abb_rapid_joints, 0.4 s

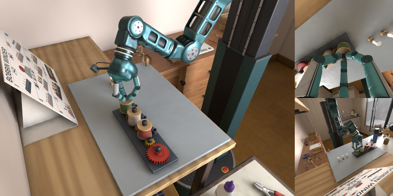R joints 3 22 105 21 -93 156, 525 23 1031, -3 2 -100, -86 -50 1, 12, tips 0 -15 151, 12 7 151, -12 7 152. Torso joints 800. Base. Camera 761 565 1537, -39 -64 -66, -86 51 1
MoveAbsJ [2.6,22.1,105.4,21.3,-93.3,155.8], vmax, fine, tool0;
g_MoveTo 12.0;
Set_thumb [0.0,-14.7,151.3];
Set_index [12.4,7.2,151.5];
Set_middle [-11.9,6.9,151.8];
Set_torso [799.9];
Set_base [0.0,0.0,0.0];

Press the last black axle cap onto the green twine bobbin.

MoveAbsJ [2.6,21.5,103.5,21.2,-91.1,155.0], vmax, fine, tool0;
g_MoveTo 31.0;
Set_thumb [0.0,15.8,130.1];
Set_index [-23.8,-15.0,118.4];
Set_middle [23.5,-15.4,117.6];
Set_base [-0.1,0.0,0.0];
